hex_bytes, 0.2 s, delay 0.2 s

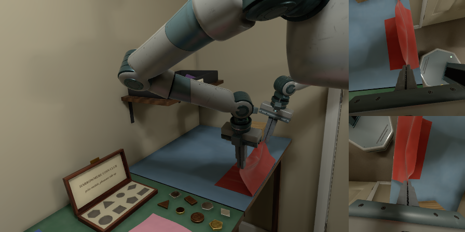R 379 471 1060, -22 96 16, -78 -27 56, 2. L 215 470 846, 8 96 26, 80 9 -59, 2. Base. Camera 589, -2 30 95, 100 8 0

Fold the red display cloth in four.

8018B68BC909802800FFF7D473A8A375E7E67D8FF3800800800
